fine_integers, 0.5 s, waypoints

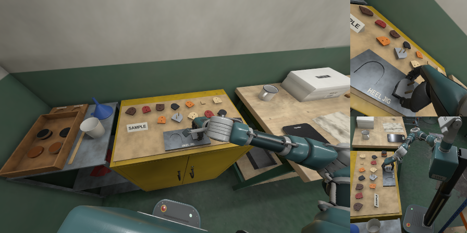R 449 -34 47, 0 0 -100, 94 35 0, 49, tips 15 16 124, 24 80 125, 6 80 125, -10 42 56, -22 42 51. Base. Head 12 51. Camera 128 12 558, 62 13 -78, 20 -98 0
44915,-3377,4669,-17871,-25822,39,4944,1526,1598,12430,2431,8033,12528,644,8050,12518,-1045,4211,5611,-2207,4217,5075,0,0,0,2035,8869

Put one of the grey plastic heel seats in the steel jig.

44892,-3451,3980,-17829,-25852,42,3594,1426,1598,12430,2431,7934,12528,644,7950,12518,-1066,4233,5599,-2154,4177,5098,-8,-8,0,2036,8869
